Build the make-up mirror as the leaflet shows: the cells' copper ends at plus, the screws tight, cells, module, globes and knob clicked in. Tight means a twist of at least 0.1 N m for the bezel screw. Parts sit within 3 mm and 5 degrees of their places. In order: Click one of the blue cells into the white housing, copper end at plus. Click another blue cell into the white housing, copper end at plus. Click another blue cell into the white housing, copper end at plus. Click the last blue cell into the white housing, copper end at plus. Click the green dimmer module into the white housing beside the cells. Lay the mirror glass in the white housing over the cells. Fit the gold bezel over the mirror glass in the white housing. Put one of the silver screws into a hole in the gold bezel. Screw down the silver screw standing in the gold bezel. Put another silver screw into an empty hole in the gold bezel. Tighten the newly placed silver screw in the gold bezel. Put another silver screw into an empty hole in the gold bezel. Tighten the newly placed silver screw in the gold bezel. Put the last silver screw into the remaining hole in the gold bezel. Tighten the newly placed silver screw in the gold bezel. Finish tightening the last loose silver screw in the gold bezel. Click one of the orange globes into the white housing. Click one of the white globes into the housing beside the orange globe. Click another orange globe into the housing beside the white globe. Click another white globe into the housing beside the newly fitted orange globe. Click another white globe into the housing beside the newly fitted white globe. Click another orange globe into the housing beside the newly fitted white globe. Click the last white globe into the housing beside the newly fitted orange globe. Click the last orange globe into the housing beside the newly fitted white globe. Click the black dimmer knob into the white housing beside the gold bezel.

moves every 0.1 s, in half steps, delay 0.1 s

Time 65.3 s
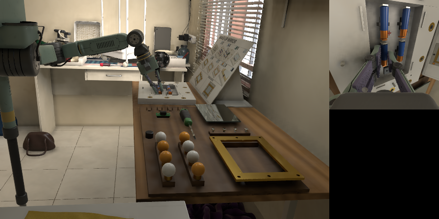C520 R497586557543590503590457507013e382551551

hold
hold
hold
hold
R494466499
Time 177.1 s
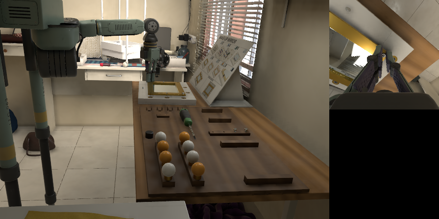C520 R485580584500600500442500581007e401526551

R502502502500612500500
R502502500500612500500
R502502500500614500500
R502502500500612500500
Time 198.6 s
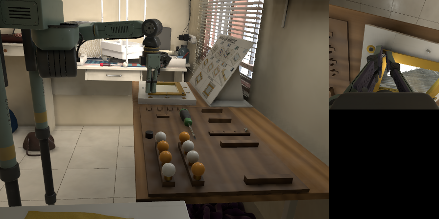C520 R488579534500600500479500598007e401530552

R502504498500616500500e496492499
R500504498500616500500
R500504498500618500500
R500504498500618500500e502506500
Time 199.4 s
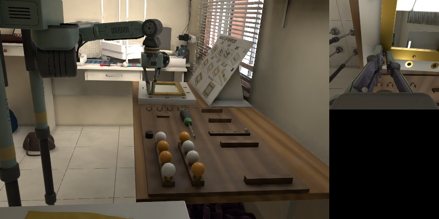C520 R489579534500600500600500504007e401531552

R500504498502618500500e498484498
R500504500502614500500
R498504500500616500500
R498504500500616500500
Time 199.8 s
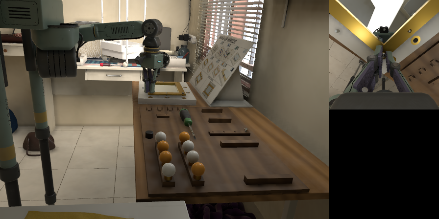C520 R489579533500600500567500426007e401531552

R500504500500608500500
R500504500500568500500
R500504500500528500500
hold
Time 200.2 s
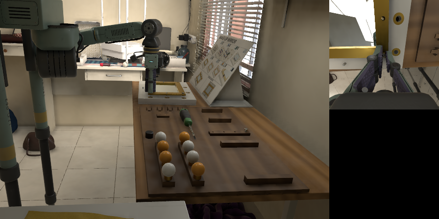C520 R488579533501600500503500400007e402536552

hold
R500504500500500500510
R500502500500492500506
R502502500500450500500
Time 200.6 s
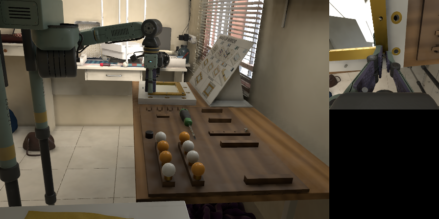C520 R488579533501600500499500400007e402536552

R502504502500406500500
R502502502500384500500
R502502502500380500500
R500502502500380500500
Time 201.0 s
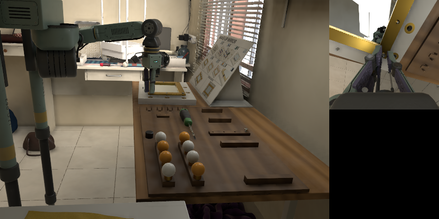C520 R489579533501600500553500415012e401532552

R500502502500380500500
R500502502498380500500
R498502502498380500500
R498502502500380500500
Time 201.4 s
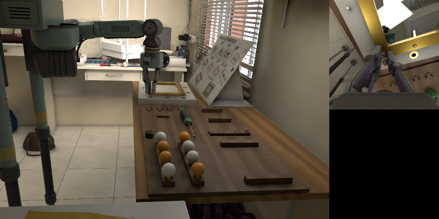C520 R489579533501600500599499488012e401527551

R498502500500378502500
R498502500498382500500
R498502500498380500500e494460489
R498502498500382500500
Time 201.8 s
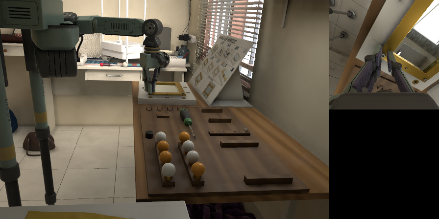C520 R489579534500600500572500569012e400520550

R500502498500382500500
R500502498500382500500e500476492
R500502500498382500500e498498498
R500502500498380500500e496500499
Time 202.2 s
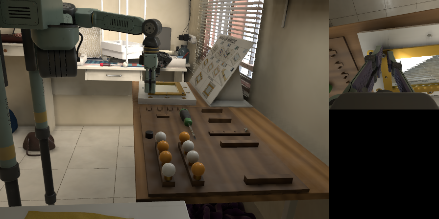C520 R488579534500600500493500600012e399512547

R500502500500380498500e498508502
R502502500502384500500
R502500500500384500500e500498500
R500498500500384500500e498504502
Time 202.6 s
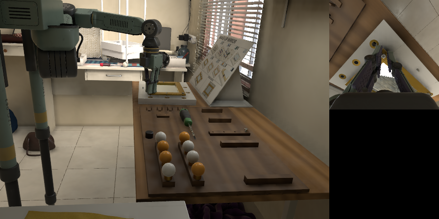C520 R488580534500600500418500557013e399512547

R498500500500384500500e498500500
R500500498500382500500e500504502
R500500498500384500500
R500500498500384500500
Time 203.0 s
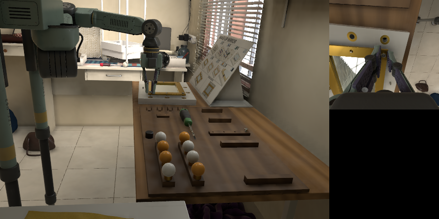C520 R488579533500600500404500473013e399512547

R500500500500390500487e500478492
R500500500500430500500
R502500500500474500500e499508504
R500500498500496500500
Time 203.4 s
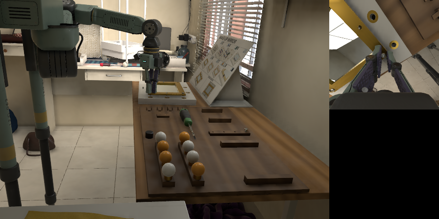C520 R488579533500600500446500416009e399508546

hold
hold
R500500500500508500500
R500500500500550500500
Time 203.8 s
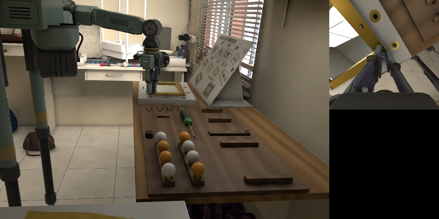C520 R488579533500600500448500415008e399509546

R500500500500594500500
R500500500500614500500
R500500500500620500500
R500500502500620500500
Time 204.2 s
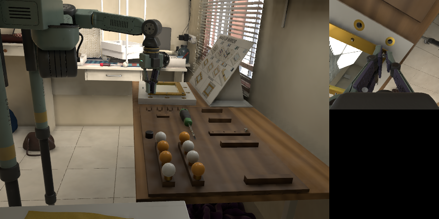C520 R488580533500600500410500457008e399514548

R500500502500620500500
R500500502500620500500e502542511
R500500500500620500500
R502500500500620500500
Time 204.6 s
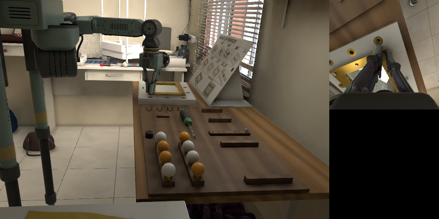C520 R488580534500600500410500544008e399522550

R502500500500620500500
R502500500500620500500
R502500500500620500500
R502500500500618500500
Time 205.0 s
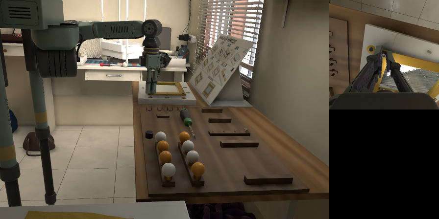C520 R488580534500600500478500598008e400529551

R502500500500618500500e500506502
R502500500500616500500e498492500
R502500498502618500500
R502500498500620498500
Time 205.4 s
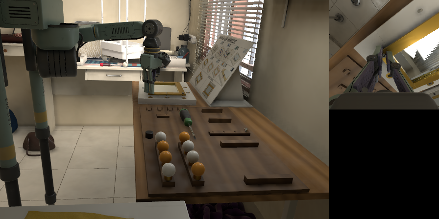C520 R489580534500600500562500579008e401531552

R502500498500620500500e498494500
R500500498500618500500e498484498
R500500498500618500500
R500500498500618500500
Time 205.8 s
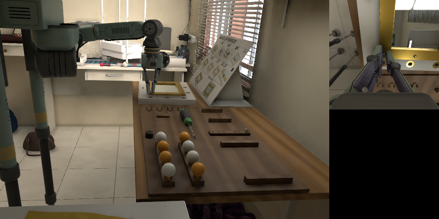C520 R489580534500600500600500500008e401531552

R500500498500618500500e500488498
R500500498500620500500
R500500498500620500500
R500500498500618500500
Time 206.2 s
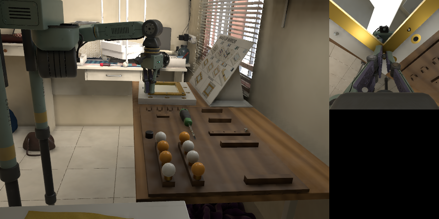C520 R489580533500600500563500422008e401531552

R498500500500610500500
R500500500500570500500
R500500500500526500500
hold
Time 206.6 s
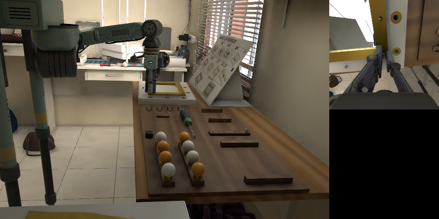C520 R488580533500600500495500400008e402536552

hold
R500498500500500500510
R500498500500492500505
R500498498500450500500
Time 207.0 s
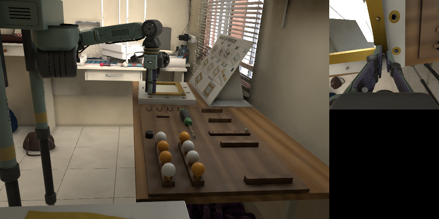C520 R488580533500600500493500400008e402536552

R502500502500406500500
R502500502500386500500
R500500500500382500500
R500500500500380500500
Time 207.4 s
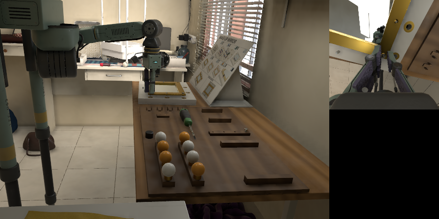C520 R489580533500600500548500412013e401533552

R500500502500382500500
R502500502500380500500e497462493
R502500502498382500500
R500500502498380498500
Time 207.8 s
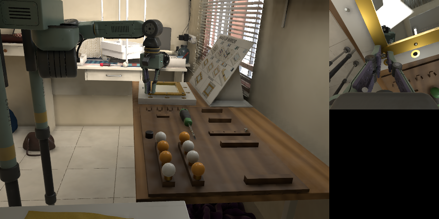C520 R489580533500600500599500483013e401526551

R500500502500382500500
R500500502500382500500
R500500502500380500500
R498500500500380500500
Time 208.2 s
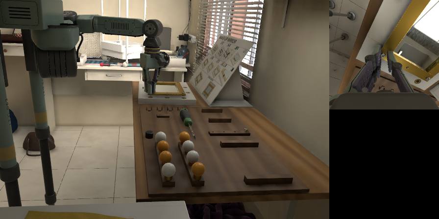C520 R489580534500600500575500566013e400519549

R498500500500382500500
R498500500500380500500e497486495
R498500502500382498500e496502499
R498500500500380498500
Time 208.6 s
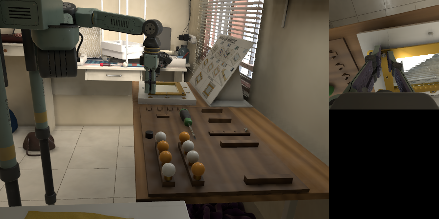C520 R488580534500600500496500600013e399512547

R498500500500378500500e498500500
R500500500498382500500
R500502500498380500500e502508502
R498500500500380500500e500502500
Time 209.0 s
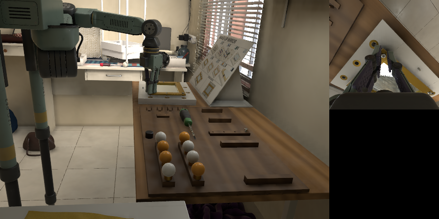C520 R488580534500600500420500560013e399511547

R500500498500382500500e502506502
R500500498500384500500e500504502
R502500498500380500500
R500500498500382500500e503482494
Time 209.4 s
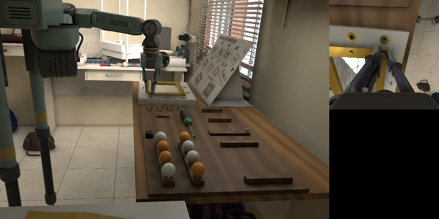C520 R488580533500600500403500475013e399512547

R500500498500390500488e500500500
R500502500498428500500
hold
R500500498500496500500
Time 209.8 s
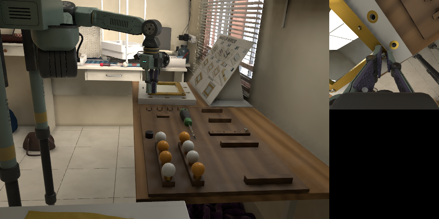C520 R488580533500600500445500416009e399511547

hold
hold
R500500500500508500500
R500500500500550500500
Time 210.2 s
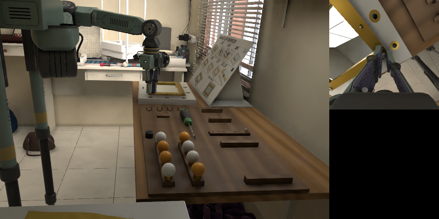C520 R488580533500600500447500415008e399510546

R500500500500594500500
R500500500500616500500
R500500500500620500500e499544514
R500500500500622500500
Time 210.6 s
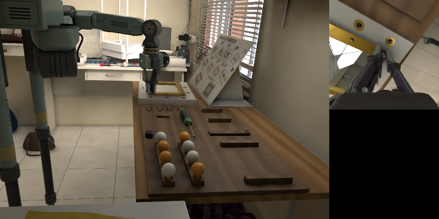C520 R488580533500600500410500457008e399515548

R500500500500616500500
R500500500500618500500
R500500500500618500500
R500500500500618500500
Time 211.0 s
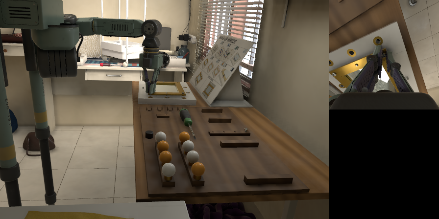C520 R488580534500600500410500545008e399523550

R502500500500620500500e507538507
R502500500500622500500
R502500500500622500500
R502500500500620500500
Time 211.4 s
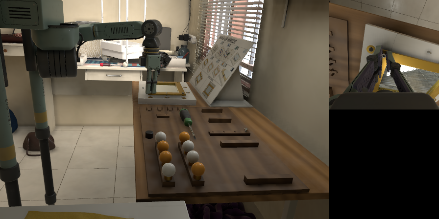C520 R488580534500600500478500598008e400531552

R502500500500618500500e502488498
R502500500500618500500
R502500500502620500500
R502500498502620500500e504502501
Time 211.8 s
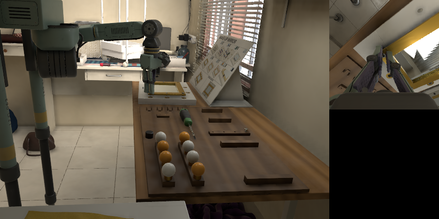C520 R489580534500600500562500578008e401531552

R502500498500618500500e500482498
R500500498500620500500
R500500498502620500500
R500500498502620502500e502494500
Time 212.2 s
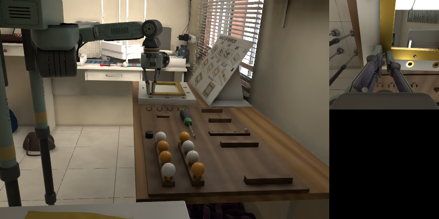C520 R489580534501600500600499501008e401532552

R500500498500620502500e502484498
R500500498500620502500
R500500498502622500500
R500500498500622500500
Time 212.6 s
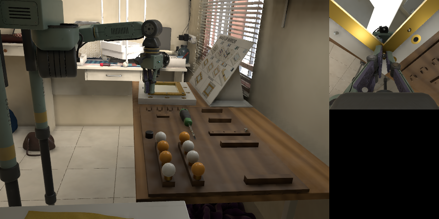C520 R489580533501600500564500423008e401532552

R500500500500610502500
R500500500502572500500
R500500500500526500500
hold
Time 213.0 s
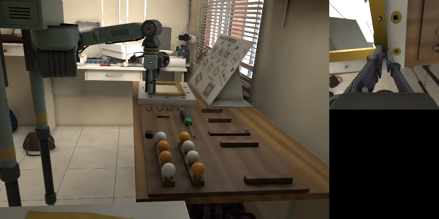C520 R488580533501600500495500400008e402536552

hold
R500500498500500500510
R500498498500492500505
R500498500500450500500
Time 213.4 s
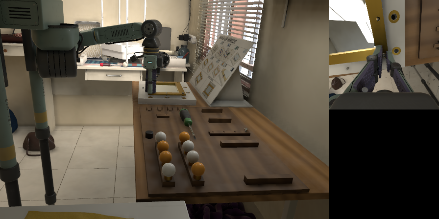C520 R488580533501600500492500400008e402536552

R502500502500404500500
R502500502498384502500
R502500500498380500500
R502500500500380500500
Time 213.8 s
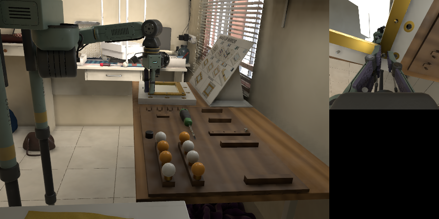C520 R489580533500600500548500413013e401533552

R500500502500382500500
R500500502500382500500
R500500502500382500500
R500500502500380500500
